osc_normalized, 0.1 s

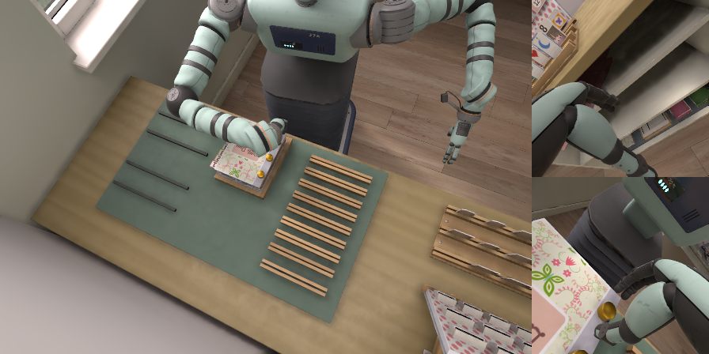R 405 -19 863, 0 0 -100, -99 15 0, 45, tips 13 10 105, 17 68 105, 4 68 105. L 247 505 720, -1 0 -100, -100 0 1, 81, tips 13 10 103, 18 -89 104, 3 -90 105. Base. Camera 886 182 1832, -34 -19 -92, -26 96 -10

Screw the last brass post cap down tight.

[-0.006, -0.043, 0.074, 0.000, 0.000, 0.000, -0.13, 0.000, 0.000, 0.000, 0.000, 0.000, 0.000, 0.000, 0.000, 0.000, 0.000, 0.000, 0.000, 0.000, 0.000, 0.000, -1.00, 0.000, 0.000, 0.000, 0.000, 0.000, 0.000, 0.000, 0.000, 0.000, 0.000, 0.000, 0.000]
